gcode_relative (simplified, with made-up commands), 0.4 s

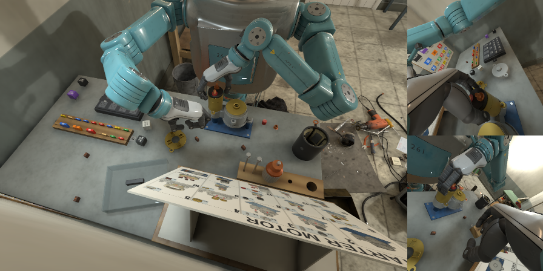R 559 -50 193, 0 1 -100, -40 92 0, 19, tips 17 23 107, 17 70 108, 6 44 74. L 389 -17 173, -1 0 -100, -48 88 0, 58, tips 15 -10 125, 24 -83 126, 6 -83 125. Base. Camera 847 83 668, -49 -16 -85, -26 97 -4

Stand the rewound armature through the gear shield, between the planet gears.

T1 G91 G1 X0.0 Y0.0 Z0.0 A0.0 B0.0 C0.0 S19.1
T2 G91 G1 X-0.8 Y0.2 Z11.0 A0.0 B0.0 C0.0 S60.5
T2 M100 (thumb) 0.0 -2.0 0.0
T2 M100 (index) 0.0 1.4 0.1
T2 M100 (middle) 1.0 0.8 0.0
